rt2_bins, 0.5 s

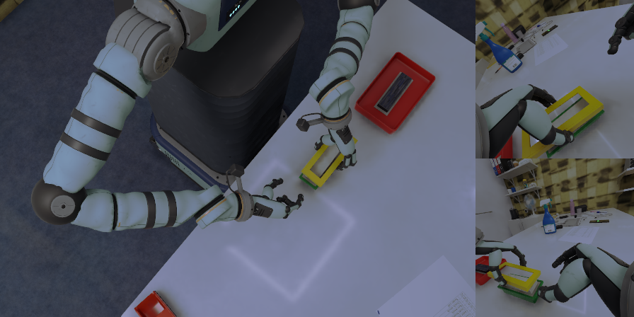R 380 -205 119, -1 82 -58, 100 1 0, 27, tips 13 12 104, 13 66 106, 6 37 62. L 398 -71 73, -15 -22 -96, -99 0 15, 53, tips 13 -7 104, 18 -73 105, 3 -73 105. Base. Camera 460 -493 1243, -18 23 -96, 77 64 1

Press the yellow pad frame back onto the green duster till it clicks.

0 128 128 128 128 128 128 170 128 128 128 128 128 128 128 128 128 128 123 126 128 128 128 135 128 128 128 128 128 128 128 128 128 128 128 128
